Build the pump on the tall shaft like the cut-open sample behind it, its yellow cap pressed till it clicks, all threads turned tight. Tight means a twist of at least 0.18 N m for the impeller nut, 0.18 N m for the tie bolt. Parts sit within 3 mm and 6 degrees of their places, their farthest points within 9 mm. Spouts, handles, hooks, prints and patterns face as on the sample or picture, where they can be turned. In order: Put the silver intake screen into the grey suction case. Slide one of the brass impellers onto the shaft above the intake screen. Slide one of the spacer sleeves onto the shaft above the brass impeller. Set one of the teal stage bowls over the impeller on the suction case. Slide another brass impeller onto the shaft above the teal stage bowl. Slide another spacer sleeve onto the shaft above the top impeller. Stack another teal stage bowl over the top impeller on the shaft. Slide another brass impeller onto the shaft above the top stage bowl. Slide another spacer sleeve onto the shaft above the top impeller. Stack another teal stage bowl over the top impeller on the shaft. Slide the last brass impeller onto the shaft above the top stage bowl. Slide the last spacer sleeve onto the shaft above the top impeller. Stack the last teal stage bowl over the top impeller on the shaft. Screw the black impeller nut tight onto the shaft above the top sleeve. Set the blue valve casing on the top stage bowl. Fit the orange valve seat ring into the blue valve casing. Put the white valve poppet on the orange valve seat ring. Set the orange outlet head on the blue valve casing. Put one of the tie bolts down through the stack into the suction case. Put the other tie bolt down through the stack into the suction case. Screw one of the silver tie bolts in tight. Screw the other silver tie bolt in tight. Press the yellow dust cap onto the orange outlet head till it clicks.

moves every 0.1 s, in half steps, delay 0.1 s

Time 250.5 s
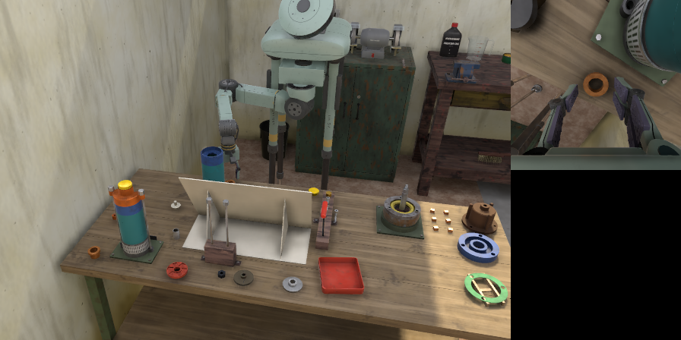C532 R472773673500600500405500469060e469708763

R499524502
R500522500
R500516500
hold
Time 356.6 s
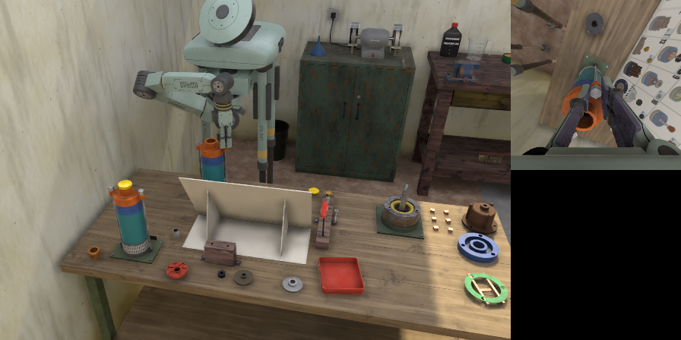C532 R471713642500600500513500401017e391668681

R500500497500606500500e501502496
R500500497500606500500e500502497
R500500497500582500500e500502497
R500500500500538500500
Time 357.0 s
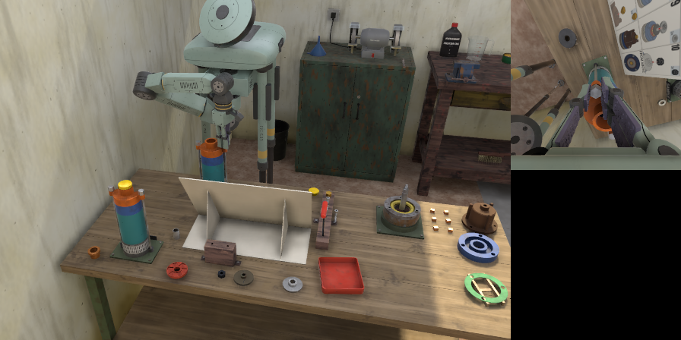C532 R471713642500600500440500420017e391669680

hold
hold
R500500500500500500510
R500500500500500500507
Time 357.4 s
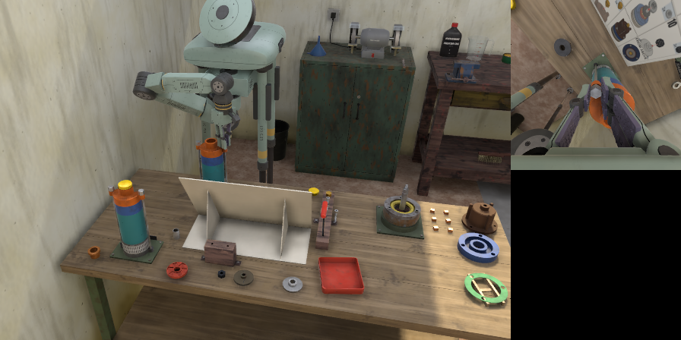C532 R471713642500600500427500432017e391669681

hold
hold
R500500500500492500500
R502500501500456500500
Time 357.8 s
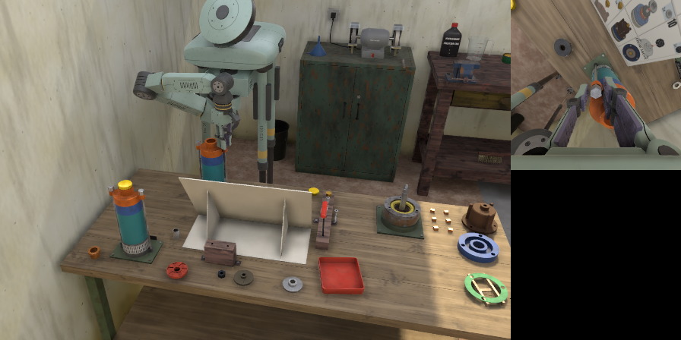C532 R471713642500600500427500432024e391669681

R502500501500418500500
R502502501500400500500e491564433
R500502503502396501500e498536459
R500500503502396501500e500506490
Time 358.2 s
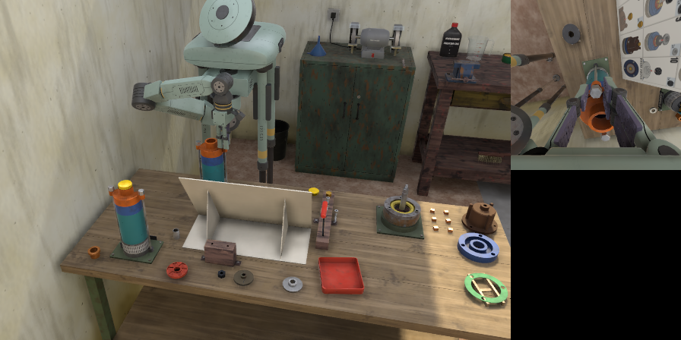C532 R472713642500600500470500405024e390679670

R500500503500396500500e500498503
R499500502500398500500e498498506
R499500502500396500500e498498506
R499500502500394500500e499496507
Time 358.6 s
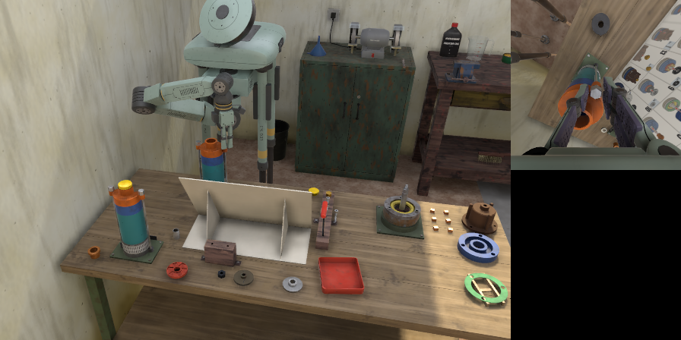C532 R471713643500600500546500411024e390680669

R497500503500396500500e498498506
R497500503500396500500e499498504
R497500500500396500500e499498504
R497500500500398500500e500506497
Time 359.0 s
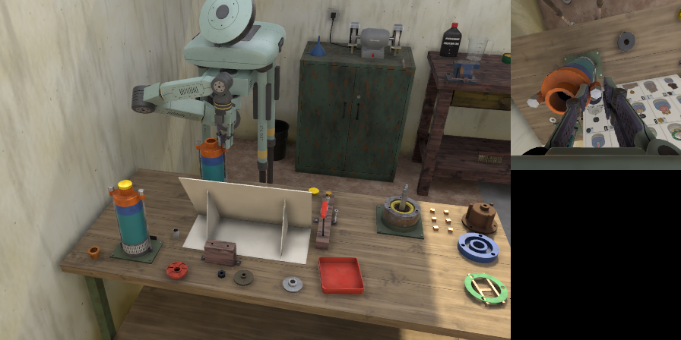C532 R471713643500600500596500471024e389679670

R497500500500398500500e499508494
R498500499500394500500e500504497
R498500499500402500500e501520480
R498500499500440500500
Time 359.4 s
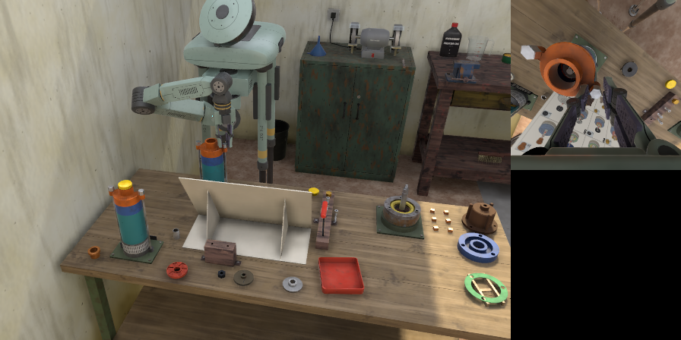C532 R471713643500600500589500546024e389680670

R500500497500480500500
R500500500
R500500500500500500483
R500500500
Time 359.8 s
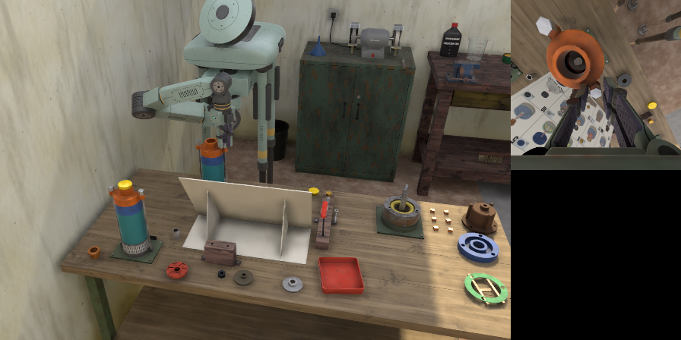C532 R470713643500600500573500568024e389684667

hold
hold
hold
hold
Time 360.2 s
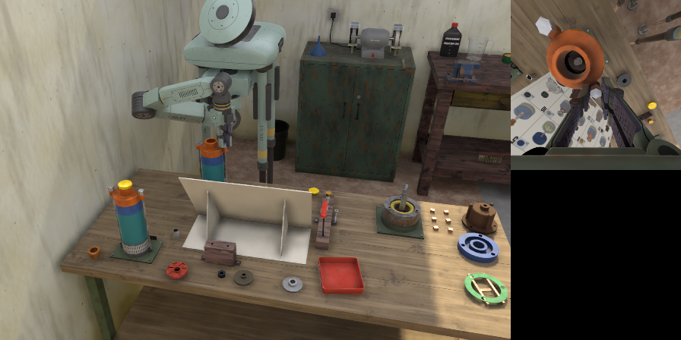C532 R470713643500600500573500568018e389684667

hold
hold
R500500500500506500500
R502500501500544500500
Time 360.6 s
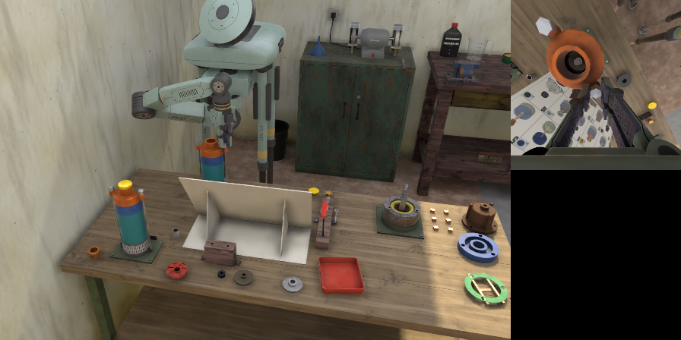C532 R470713643500600500573500568017e389684667

R502500501500584500500e504436563
R503500503500600500500
R502500501500604500500
R503500500502602501500e512460536
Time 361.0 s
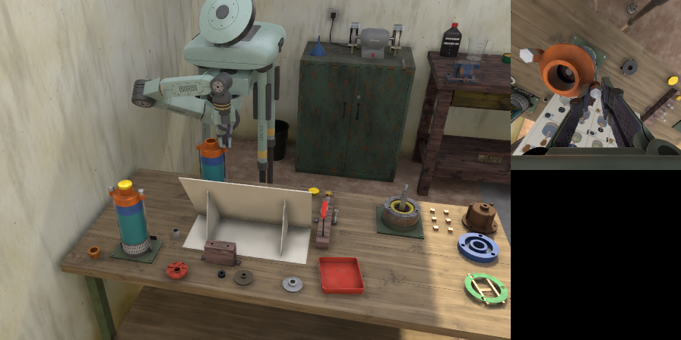C532 R471713643500600500597500523017e390673677

R503500500502602501500e505488507
R503500500502602501500e502498494
R503500500502602501500e501500493
R503500500502604501500e501498493
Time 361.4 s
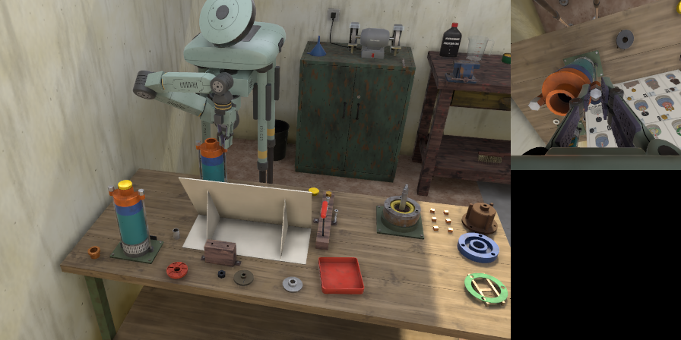C532 R471713643500600500580500440017e391668682

R501500498502604501500e501498493
R501500498502602501500e501500493
R501500498502604501500e501500493
R501500498500604500500e501502496
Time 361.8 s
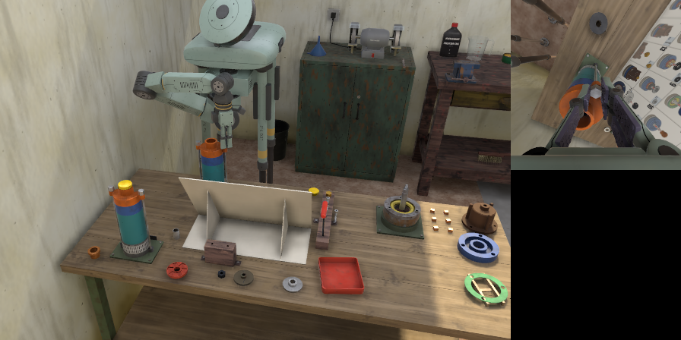C532 R471713642500600500515500401017e391669681

R500500497501604498500e501502496
R500500497501602498500e500502497
R500500497501598498500e500502497
R500500500501560498500
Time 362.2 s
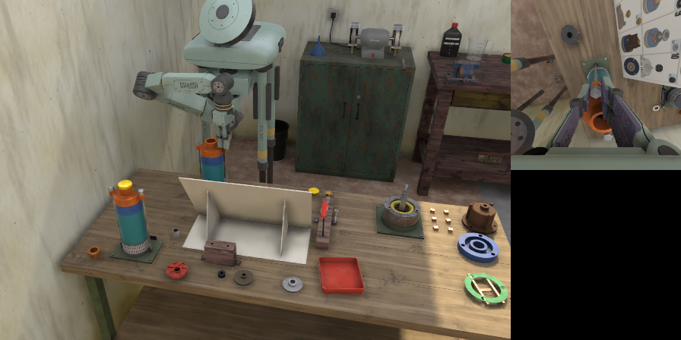C532 R471713642500600500448500415017e391669680

R500500500
R500500500501504498500
hold
R500500500501500498510
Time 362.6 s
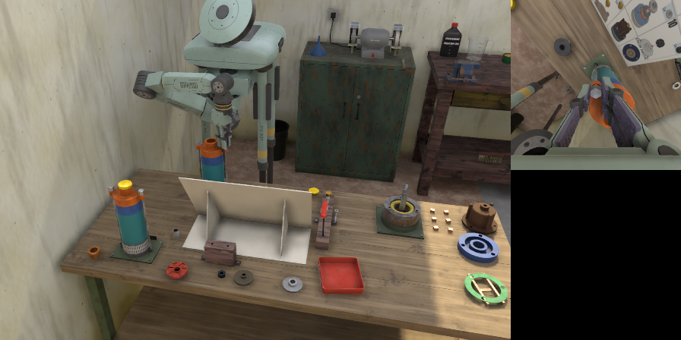C532 R471713642500600500427500431017e392668681

R500500500501500498507
hold
hold
R500500500500492500500
